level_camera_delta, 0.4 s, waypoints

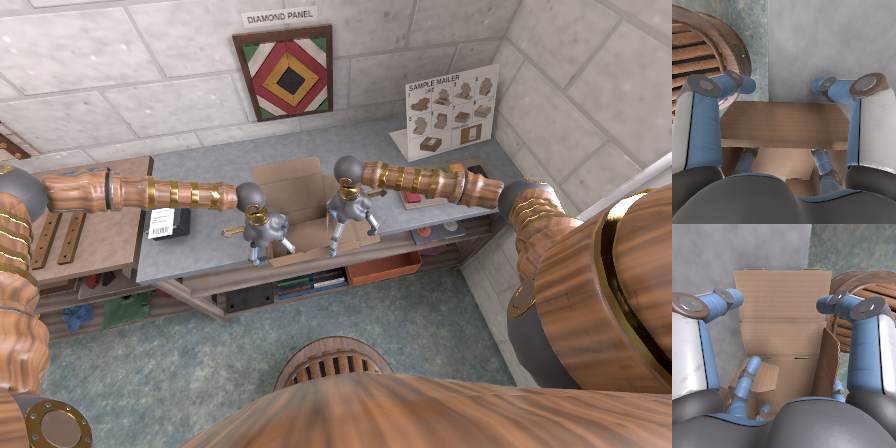R 55 822 484, 8 100 2, -51 6 -86, 195, tips 0 -84 179, 72 0 179, 1 133 164, -69 -2 179. L -222 852 413, 1 100 0, -88 1 48, 111, tips 0 64 179, 64 0 179, -2 -66 179, -66 0 179. Base. Camera 1693, 0 86 51, 100 0 0

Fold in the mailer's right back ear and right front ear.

R486503497500500502494t500507500i493500500m499500500r504502500 L498512498498499507504t500501500i500500500m495497501r506499501 B500500500
